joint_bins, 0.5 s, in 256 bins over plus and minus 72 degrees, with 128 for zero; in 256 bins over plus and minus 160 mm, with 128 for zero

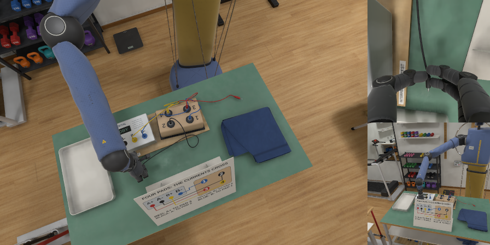R joints 76 33 -103 53 -67 2 92, 931 -411 43, 0 0 -100, 94 35 0, 0, tips 0 -14 157, 15 4 160, -15 13 160. Torso joints 933. Base. Camera 1032 -166 1047, -30 0 -95, 9 100 -3

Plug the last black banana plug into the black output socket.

127 152 149 152 137 141 144 0 128 127 129 128 129 129 128 129 129 129 128 128 128
